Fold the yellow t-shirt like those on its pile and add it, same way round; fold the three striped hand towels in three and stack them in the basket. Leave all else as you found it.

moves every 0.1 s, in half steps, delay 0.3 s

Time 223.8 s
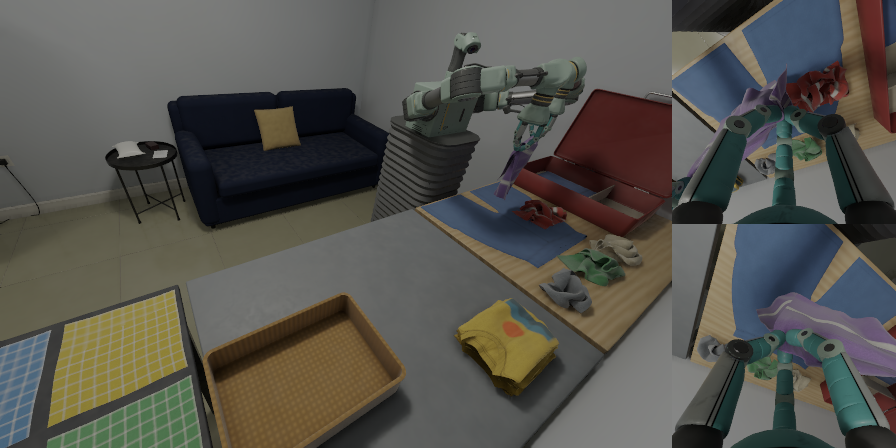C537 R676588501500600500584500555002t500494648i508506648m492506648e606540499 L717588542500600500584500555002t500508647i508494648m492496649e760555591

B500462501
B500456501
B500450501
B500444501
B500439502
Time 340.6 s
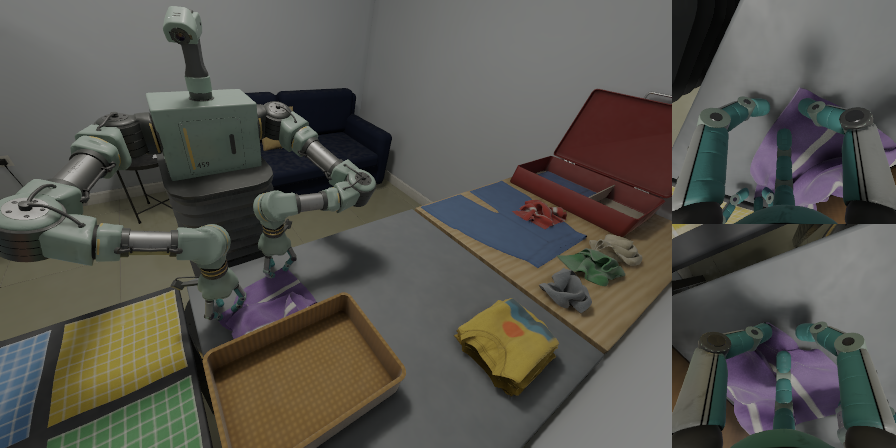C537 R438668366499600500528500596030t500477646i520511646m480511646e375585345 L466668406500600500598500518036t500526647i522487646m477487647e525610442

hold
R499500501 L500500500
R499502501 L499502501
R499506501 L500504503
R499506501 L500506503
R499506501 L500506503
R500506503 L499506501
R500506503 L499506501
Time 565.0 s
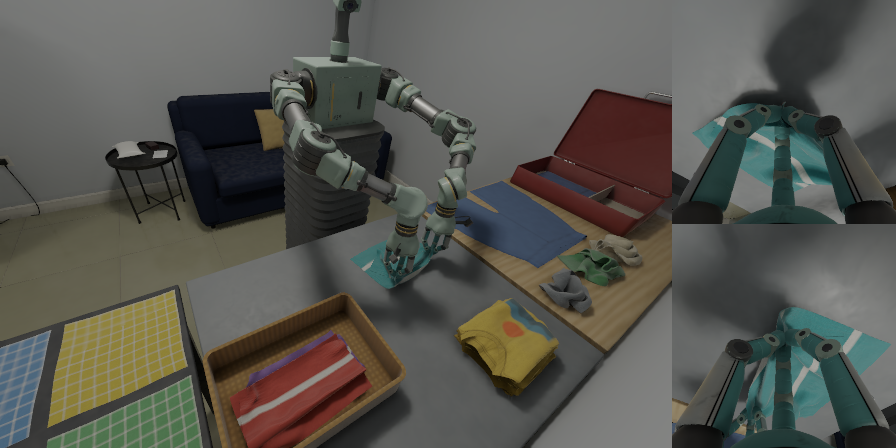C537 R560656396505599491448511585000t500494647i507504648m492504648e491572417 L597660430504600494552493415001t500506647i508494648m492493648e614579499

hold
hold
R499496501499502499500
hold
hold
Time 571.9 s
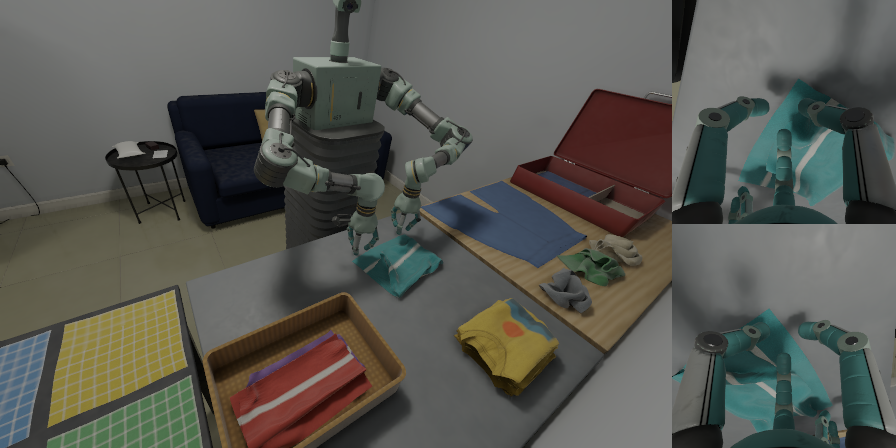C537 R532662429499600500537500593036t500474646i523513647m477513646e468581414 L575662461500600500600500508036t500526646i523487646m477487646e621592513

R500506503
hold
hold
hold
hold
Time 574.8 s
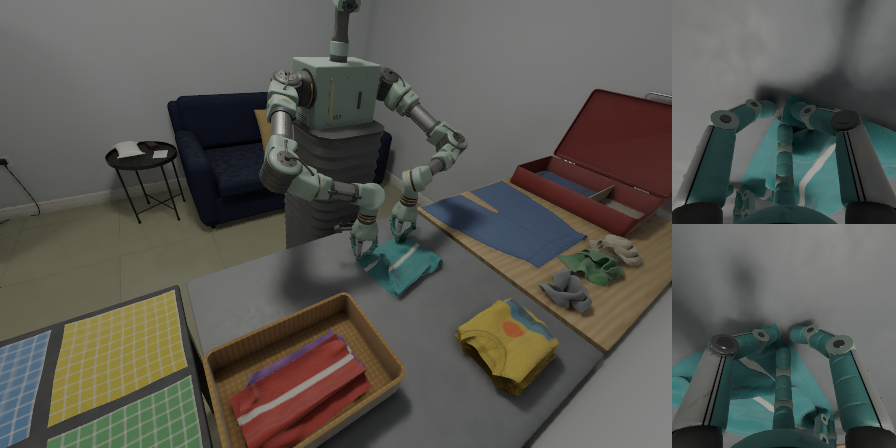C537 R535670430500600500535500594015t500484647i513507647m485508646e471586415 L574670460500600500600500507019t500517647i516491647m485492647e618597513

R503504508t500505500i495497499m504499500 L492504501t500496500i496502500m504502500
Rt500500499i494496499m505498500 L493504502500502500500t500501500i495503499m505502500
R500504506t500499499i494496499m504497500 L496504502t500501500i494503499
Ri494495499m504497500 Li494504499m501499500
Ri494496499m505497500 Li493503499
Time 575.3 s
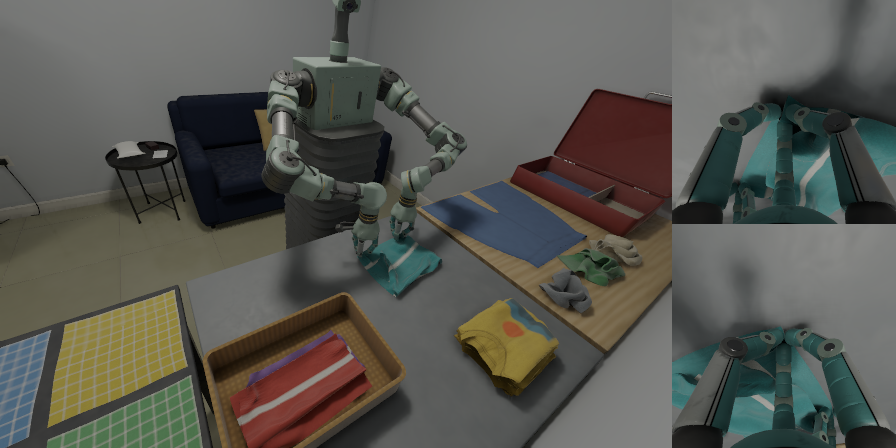C537 R536669431500600500535501594004t500490647i508505648m490506647e472586416 L573670459500600500600500507007t500511647i510494647m490495647e617597512

Rm506497500 L500504503t500498499i496502498m503499499
Rt500506497i490495494m509496495 Lt500487494i483509489m517508490
Rt500519490i476487481m522488483 Lt500477486i472516476m530515478
Rt500529482i464481466m533482469 Lt500471480i464520465m537519466
Rt500531479i462479461m536480464
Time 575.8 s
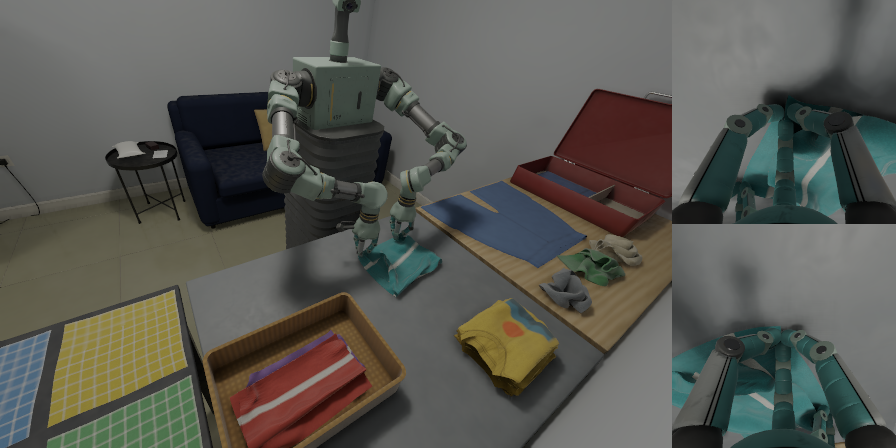C537 R536669432500600500535500594000t500488647i504501649m493503648e472586416 L572669459500600500600500506005t500513647i508496648m490496647e617597512

Li467519467
Rt500526481
Lm535519468
hold
hold
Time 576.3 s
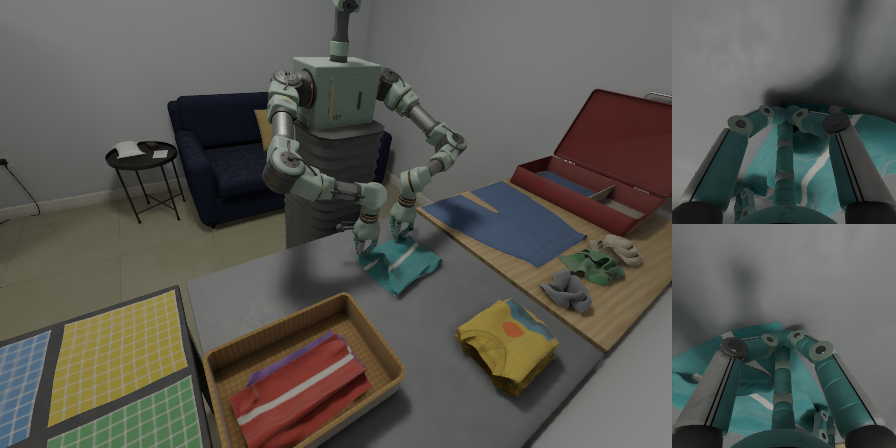C537 R536670432500600500535500594000t500493645i504501648m494501647e472586416 L572670459500600500600500506000t500509645i505497646m492497646e617597512

R497494503 L499492504
R497484503500502500500 L499482504
R497474503 L500472503
R499466501499504499500 L500466500
R500460500i462479461 L501460499
R501458499500504500500 L504458496
R503456497500506500500 L505456491
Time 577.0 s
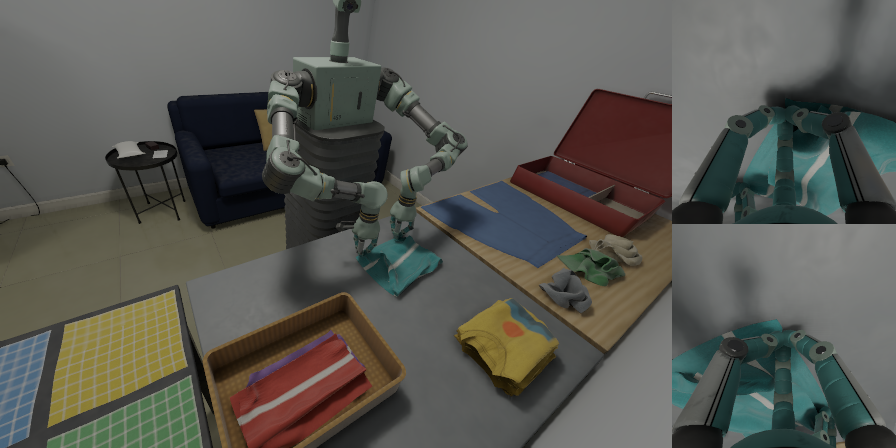C537 R536668432500600500536500593000t500493645i504501648m494502647e472586415 L572668459500600500600500506000t500509646i505497646m492497646e618596512

R504454496 L508454488
R504454496500506500500i465481462 L508454488501502499500
R504454496500506500500t500525481m535481465 L506454490
R504454496500506500500t500520486i470484471m529484473 L506454490
R504454496500506500500t500513490i477488479m522487481 L506454490500502500500
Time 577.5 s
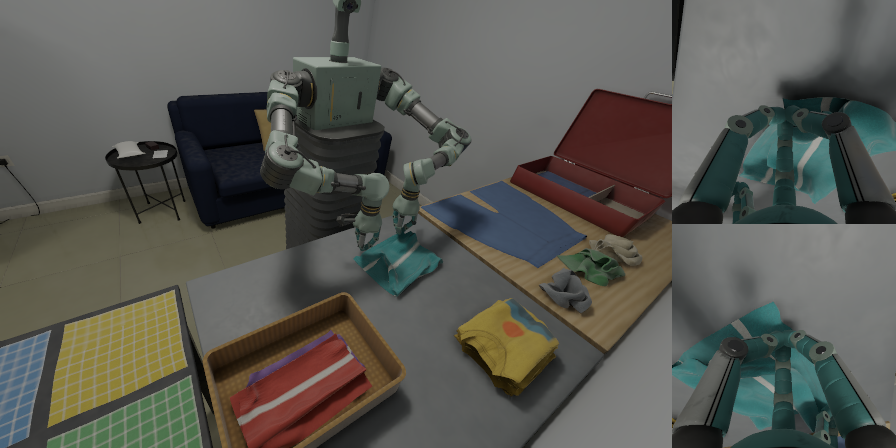C537 R536661431500600500538500592000t500493645i504501648m494502647e471581414 L573661458500600500600500506000t500509646i505497646m492497646e619591510

R502454494t500507495i484493488m514491489 L506454490
R504454496500506500500t500500499i493498495m506496495 L506454490
R501454496t500498500i496501498m502498498 L509454490500502500500m536519467
R503456497500506500500t500498500i496501498 L508456491
R503466497t500496501i501503500m499500500 L505466494
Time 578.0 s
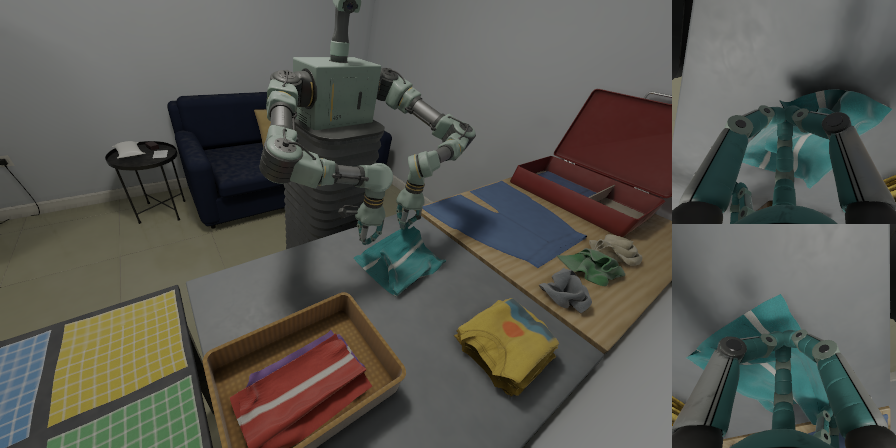C537 R537653430500600500542500591000t500493644i505502647m494502646e471576413 L574653455500600500600500504000t500509645i505497646m491497646e620585508

Rt500497501
hold
Ri499501500m501500500
Rt500500501i499499500m502500500
Rt500501501i498499500
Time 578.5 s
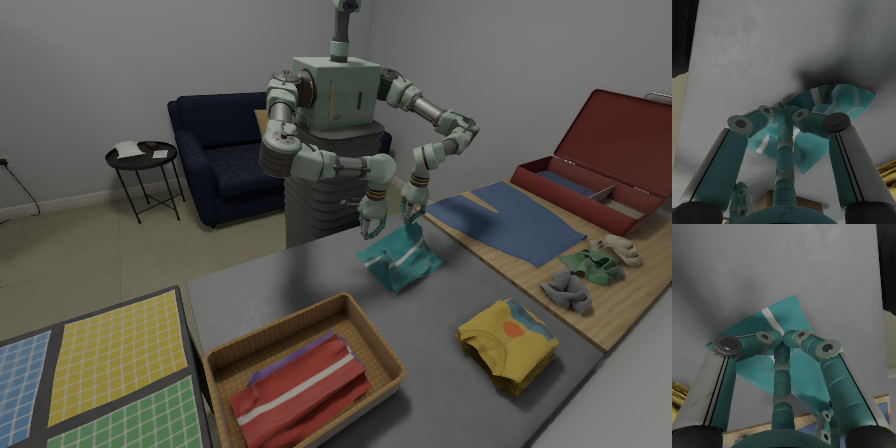C537 R538646429500600500545500590003t500488645i506505647m492502646e471572412 L576646453500600500600500503000t500509645i505497646m491497646e621581507

Rt500503498i493495495m506498495
Rt500515491i478488483m521490484
Rt500519488i473485477m526487478 L500500503
R497504503t500510494i484492487m516493488 L498510506
R495508503500498500500t500493500i505503498m496504498 L496520507
R493514505t500482502i519512502m482512502 L495530512
R493516505500496500500t500482503i521512503m481513503 L495534512
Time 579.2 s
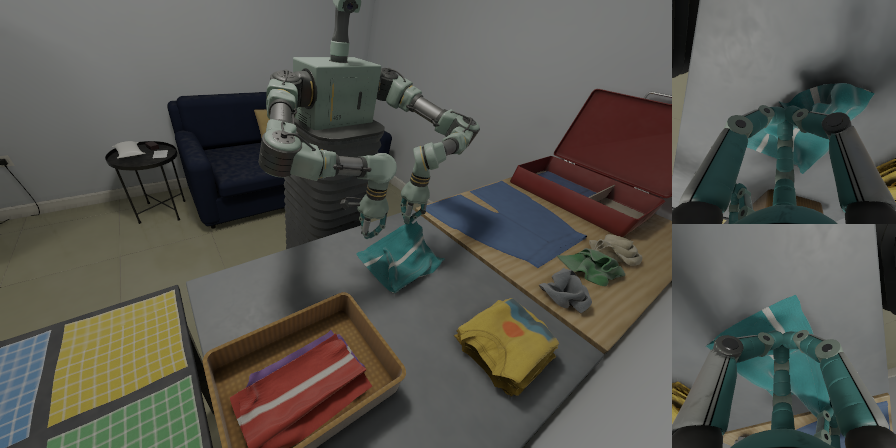C537 R538645428500600500545500589000t500491644i504502645m494500644e471572412 L576645453500600500600500503000t500509645i505497646m491497646e621580507

R493518505i517510503 L495534512
R493518505499496501500i508504501m493505501 L495534512500498500500
R493518505t500499500i502501500m499502500 L495534512
R493516505500496500500 L494536513
R495516503500496500500 L495534512
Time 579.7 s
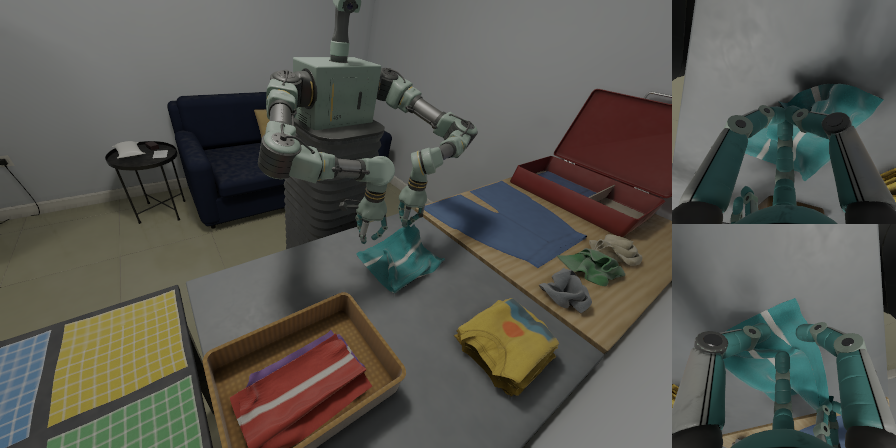C537 R537648429500600500543500590035t500474646i522513647m477511646e470574412 L575651455500600500600500503000t500509645i505497646m491497646e620584508

R495516503m501500500 L494536513
R493516505500496500500t500501500i499499499 L494536513500498500500
R493518505 L495536512
R493518505500496500500i499499500m501500501 L495536512
R493518505m501500500 L495534512
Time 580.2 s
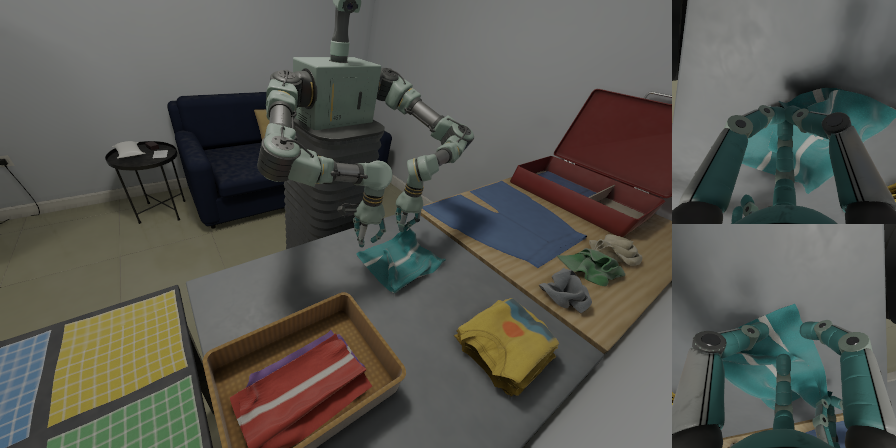C537 R536652429500600500541500591039t500473646i524514647m476513646e470576413 L574658456500600500600500504000t500509645i505497646m491497646e619589509

R493516505 L494534513
R493514505500498500500 L494532513
R495510503500498500500 L496524510499498499500
hold
L499504504
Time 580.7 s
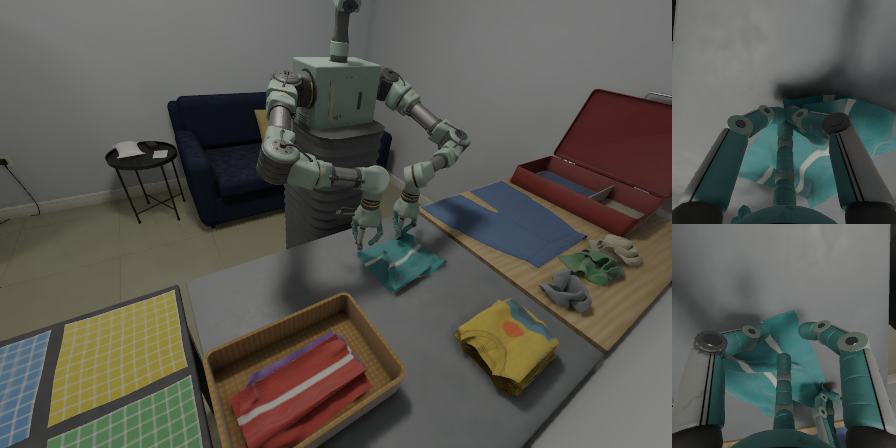C537 R535656430500600500539500592037t500474646i523513647m477513647e469578413 L574665458500600501600500505000t500509645i505497646m491497646e618593511

hold
hold
R504506511500502500500
R507512519500504500500
R512520526499506499500
R513522530499508499500
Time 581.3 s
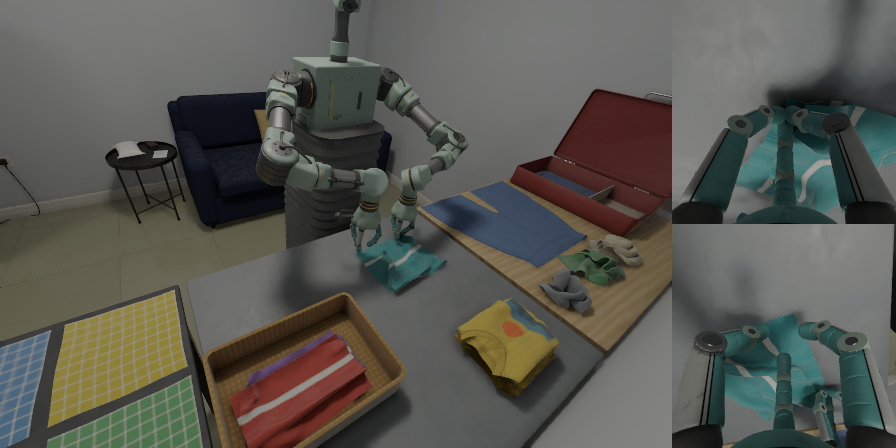C537 R534657430500600500538500592036t500474646i523513647m477513646e469579413 L573668459500600500600500506000t500509645i505497646m491497646e618596512

R513522530499508499500
R513524530500510500500
R510526525
R507528517500506500500
R502530513500504500500
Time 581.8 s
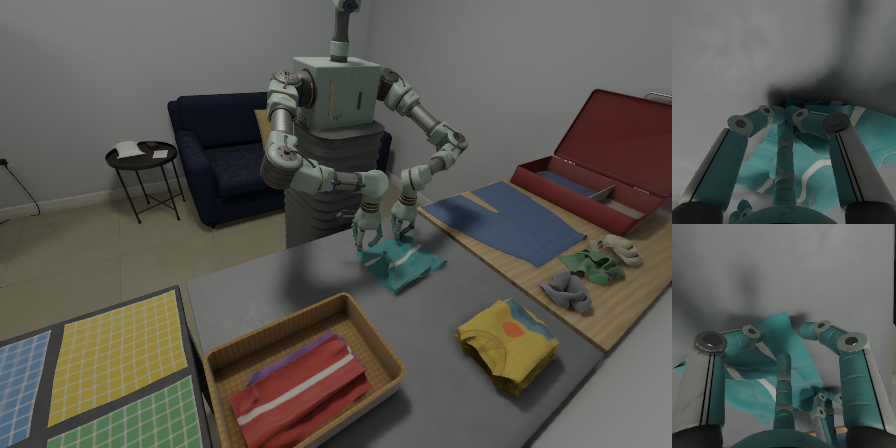C537 R536661434500600500542500591036t500474646i523513647m477513646e471583414 L573668459500600500600500506000t500509645i505497646m491497646e618596512

R501530508
R500522506
hold
hold
hold
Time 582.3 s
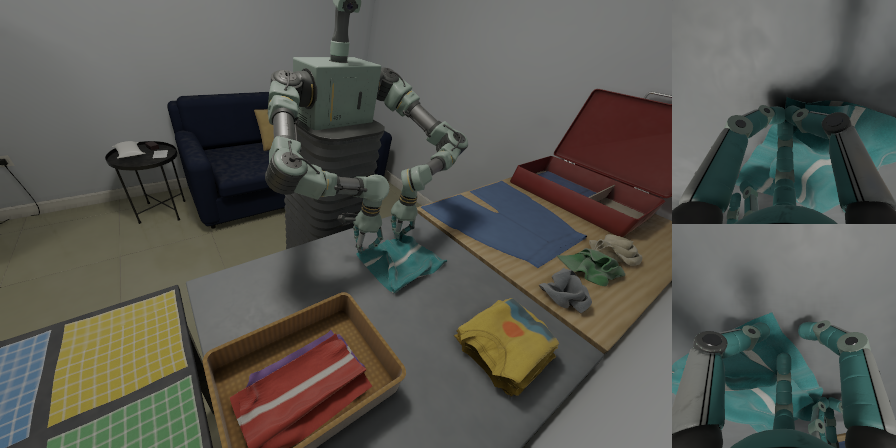C537 R537667437500600500545500589036t500474646i523513647m477513646e474587416 L573668459500600500600500506000t500509645i505497646m491497646e618596512

hold
R500498503
R500500503
R500504503
R499506501
R499508501
R499506501
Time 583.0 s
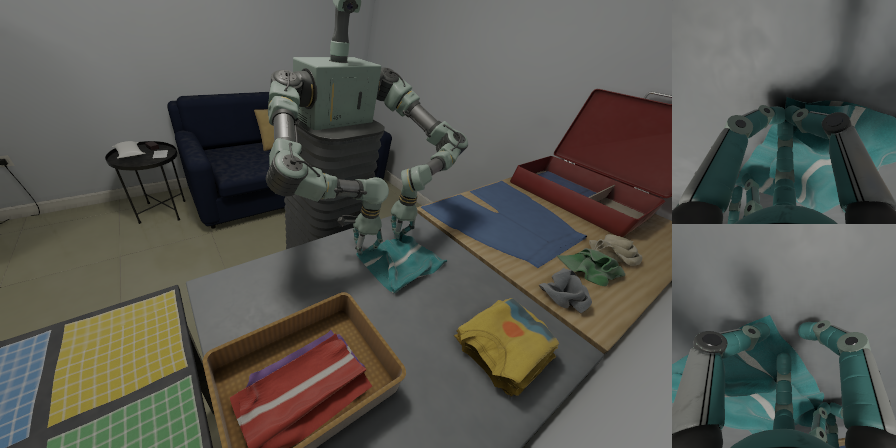C537 R538669437500600500546500589036t500474646i523513647m477513646e474589417 L573668459500600500600500506000t500509645i505497646m491497646e618596512

R499506501
R499508501t500500501
Rm500500501
hold
hold
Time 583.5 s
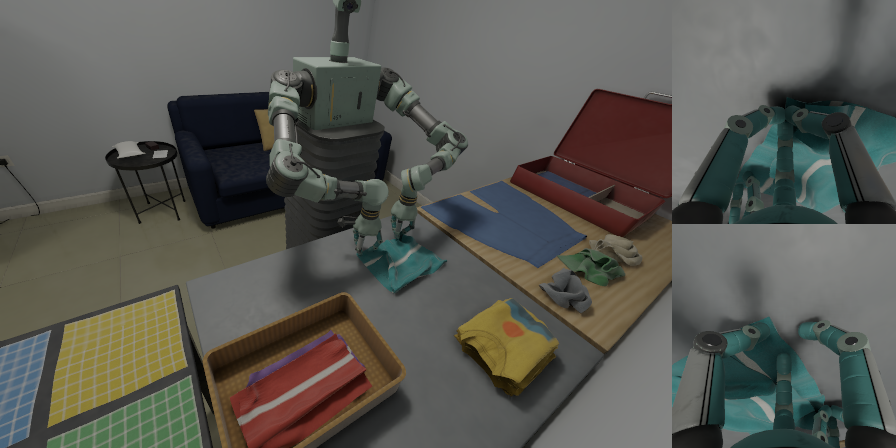C537 R538670437500600500546500589036t500474646i523513647m478513646e474589417 L573668459500600500600500506000t500509645i505497646m491497646e618596512

hold
Rt500505501i495497500m504498501
R497506503t500505500
R497504503t500505500m504497500
R496504504t500505500i495497500m504497500
Rt500505500i495497500m504497500
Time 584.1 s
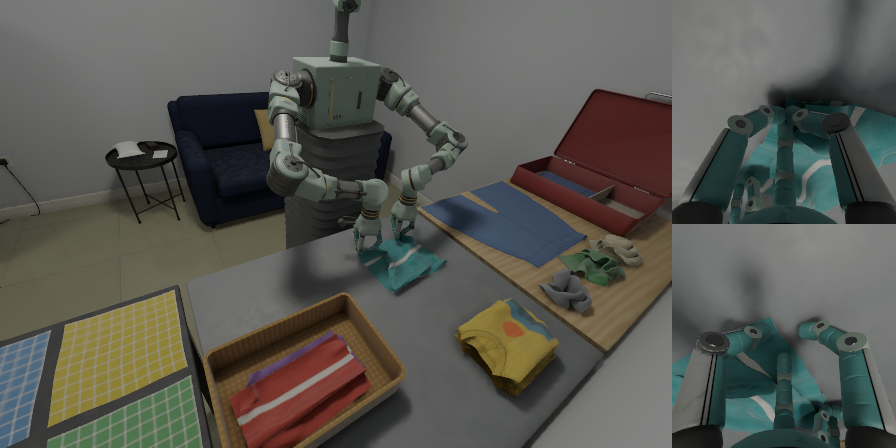C537 R538670437500600499546500589032t500477647i521512647m480513647e474589417 L573668460500600500600500506000t500509645i505497646m491497646e618596512

Rt500505500i495497500
Rt500505500i495497500m504498500
Rt500504500i495497499m504498500
Rt500504500i495497499
Rt500504500i495497499m504498500
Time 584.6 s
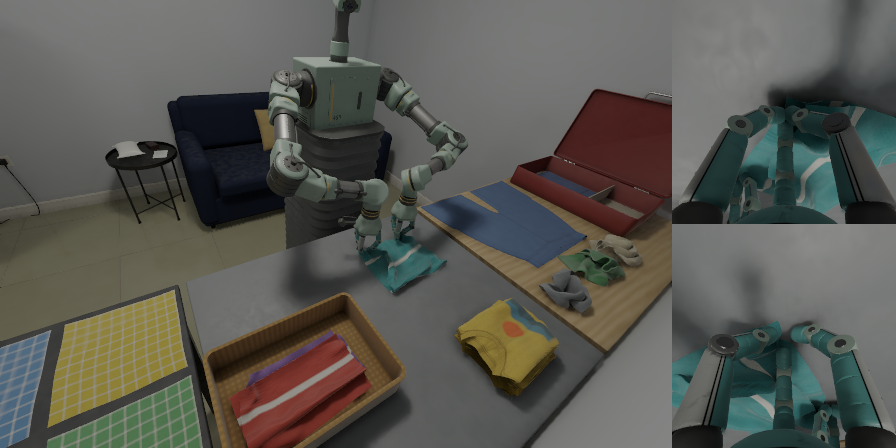C537 R538670437500600499545500589017t500484646i514508647m485509646e474589417 L573668459500600500600500506000t500509645i505497646m491497646e618596512

R496506502t500504500i496498500
Rt500504500i496498500m504498500
R497504503t500499500i496497500
Ri495496499m504497500
Ri495496499m504497500
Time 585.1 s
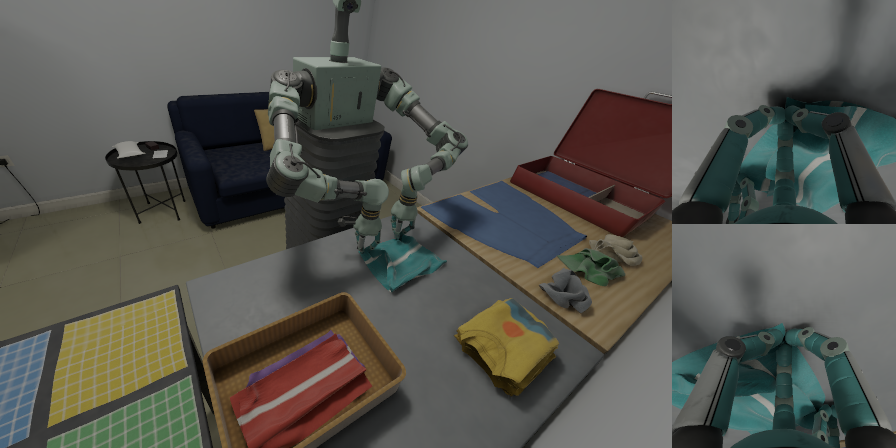C537 R538670437500600499546500589006t500490647i509506647m490507646e474589417 L573668459500600500600500506000t500509645i505497646m491497646e618596512

Ri494497499m504497500
Ri494497499m501500500
Ri493497499m500501500
Rt500512495i484492490m515492491
R496504499t500523487i473485476m528485478
Rt500531479i465480462m536480465
Ri466479463m534480466
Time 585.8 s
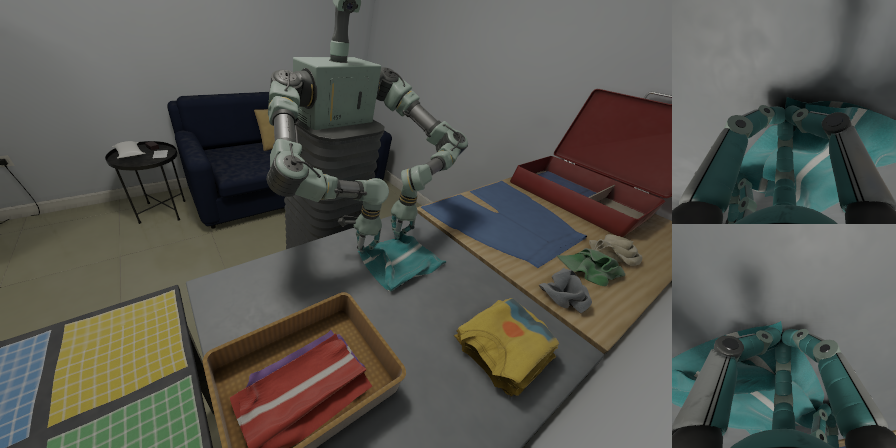C537 R538669438500600500545500589003t500487647i505503648m491504647e474589417 L573668460500600500600500506000t500509645i505497646m491497646e618596512

Rm534480467
R499504501t500529480i466479464
hold
R500504503
hold
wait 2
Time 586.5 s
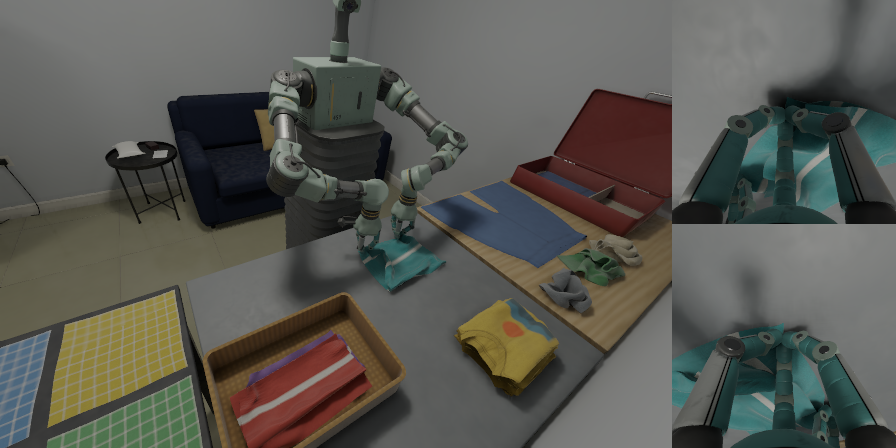C537 R538670437500600500545500589000t500489646i503503647m494504646e474589417 L573668459500600500600500506000t500509645i505497646m491497646e618596512

R500504503
R502502504
hold
R502504504
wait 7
R500494503500502500500 L500492500
R500484503 L500484500
R500474503 L500478500500500503500
R499466501 L500474503
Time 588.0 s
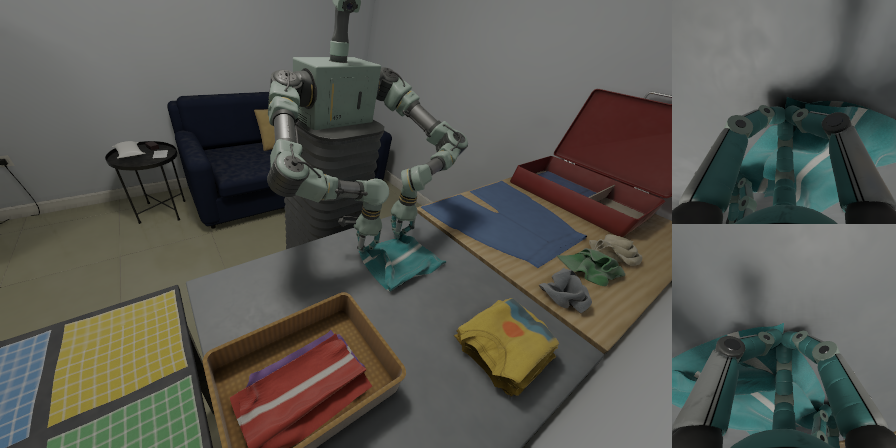C537 R538670437500600500546500589000t500489646i503503647m494504646e475589417 L573668459500600500600500506000t500509645i505497646m491497646e618596512

R499462499 L501470501
R501460496 L503466497
R502460494500502500500 L505462494500502500500
R505460491 L508460491
R505460491 L508460491
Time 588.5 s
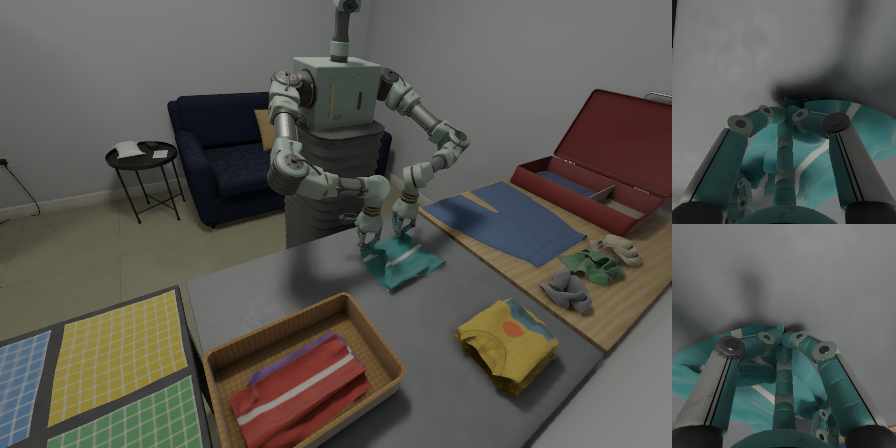C537 R538666437500600500546500589000t500489646i503503647m494504646e474587416 L573665459499600500600501506000t500509645i505497646m491497646e619594512

R504460490 L507460493500502500500
R502460491 L507460493
R504460490 L507462493
R504460493500502500500 L508460491500502500500
R504460493 L508460491
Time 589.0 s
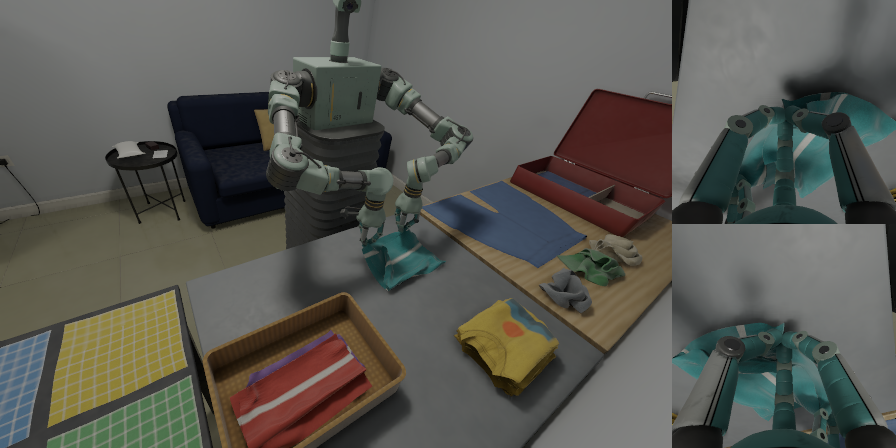C537 R539659436500600500547500588000t500489646i503503647m494504646e474583415 L575658457499600500600501505000t500509645i505497646m491497646e620589510

R505458491 L508460491
R505460491 L508460491500502500500
R504460490 L507460493
R502462491 L507462493500502500500
R502472494 L504472496
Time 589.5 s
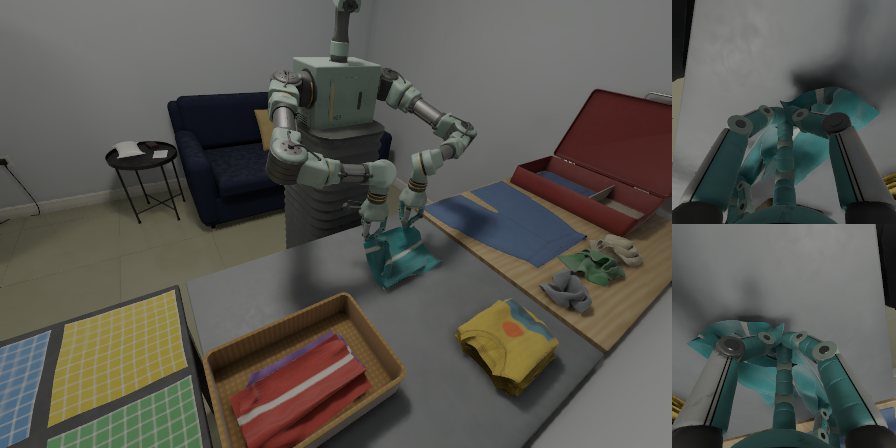C537 R540652434500600500548500588000t500489646i503503647m494504646e474578414 L576651455499600500600501503000t500509645i505497646m491497646e621584509

R501482499
L500492500
hold
R499496501
hold
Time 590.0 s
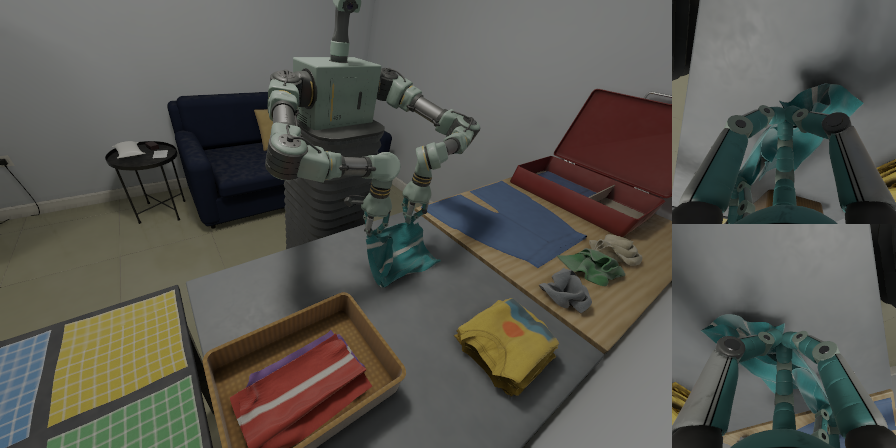C537 R541646432500600500548500588000t500489646i503503647m494504646e474574413 L577645454499600500600501502000t500509645i505497646m491497646e622580508

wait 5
R505480491499500499500 L507482493497500497500
R512464481496500496500 L513464482496500496500
R517448469494500495500 L520448472494500495500
R518442465493502496500 L519442469493500496500
R518440465493500496500 L521442468493500496500
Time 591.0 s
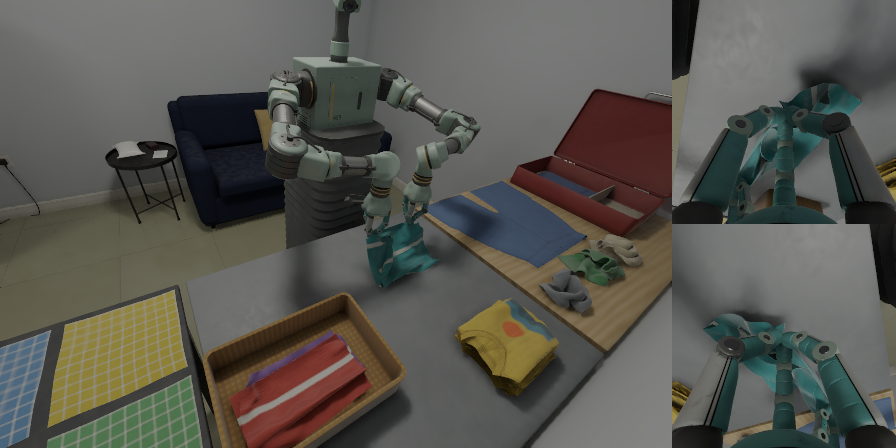C537 R541645432500600500548500588000t500489646i503503647m494504646e474574413 L578645454499600500600501502000t500509645i505497646m491497646e622580508

R518440465493500496500 L521442468493500496500
R519438466494500495500 L522440469494500495500
R520438465494500495500 L522440469494500495500
R519438466493500496500 L522440469493500493500
R518438465493500496500 L522440469491500495500
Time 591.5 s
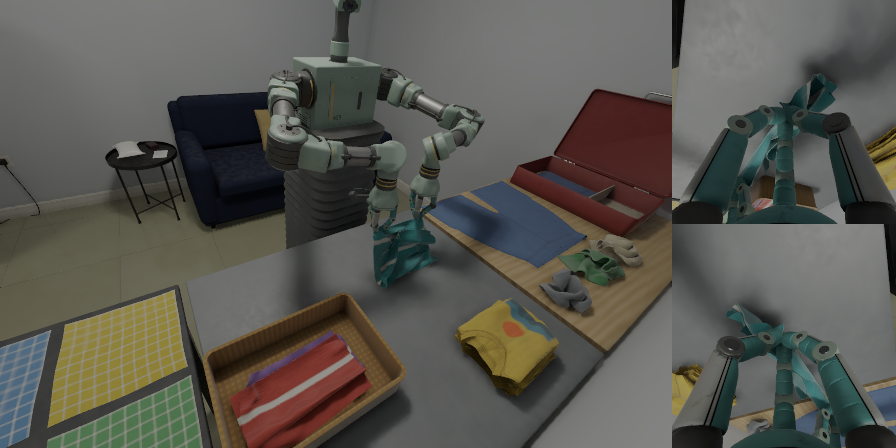C537 R544635425503600496548502588000t500489646i503503647m494504646e475567412 L581635447502600496600498503000t500509645i505497646m491497646e622573506

R514434472493500496500 L517436475491500495500
R512430481491500495500 L513430482493500496500
R508426488491500495500 L508426488493500496500
R505422491491500495500 L508422491493500496500
R505422491493500496500 L507422493494500495500
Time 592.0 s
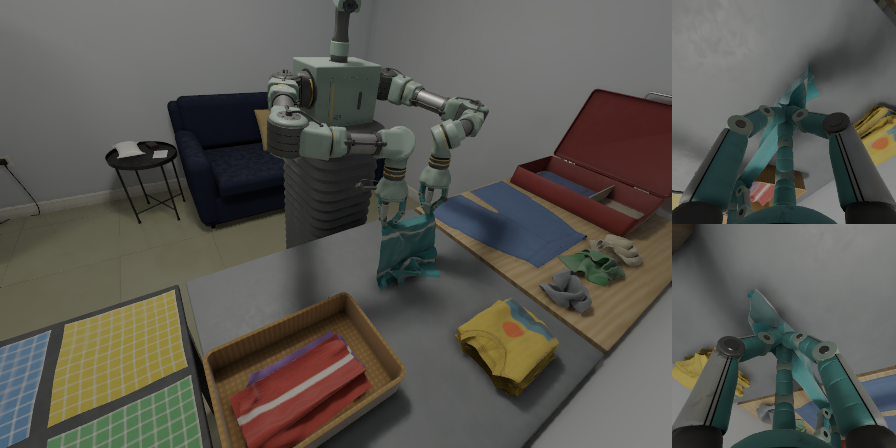C537 R548624418505600492548505588000t500489646i503503647m494504646e476560412 L586624441505599491600495503000t500509645i505497646m491497646e622565505

R505422491493500496500 L507422493493500493500
R505422491493500496500 L508422491493500493500
R506422490493500496500 L508422491491500495500
R505422491493500496500 L507422493493500496500
R505422491493500496500 L507422493493500496500
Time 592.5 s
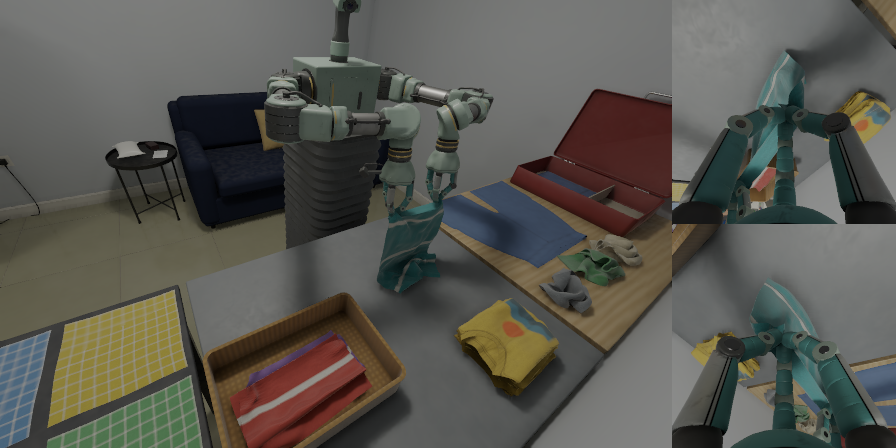C537 R550610415508599487548508587000t500489646i503503647m494504646e475551412 L588610438508599487600492503000t500509645i505497646m491497646e622556504

R507422493493500496500 L507422493493500496500
R507422493493500496500 L507422493493500496500
R507422493494500495500 L507422493493500496500
R505422491493500493500 L507424493494500495500
R504422493491500495500 L505422494494500495500
